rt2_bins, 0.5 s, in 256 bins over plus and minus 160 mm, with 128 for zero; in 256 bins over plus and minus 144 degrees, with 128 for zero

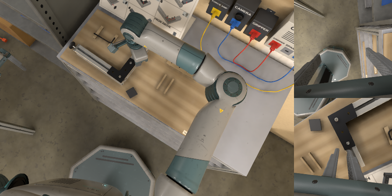R 617 -93 941, 0 0 -100, 88 48 0, 23. L 421 331 1040, 0 0 -100, 91 -42 0, 128. Base. Camera 240 -182 1867, 24 2 -97, 15 -99 1

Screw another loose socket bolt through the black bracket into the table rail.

0 130 91 128 128 128 178 210 128 128 128 128 128 128 0 128 128 128
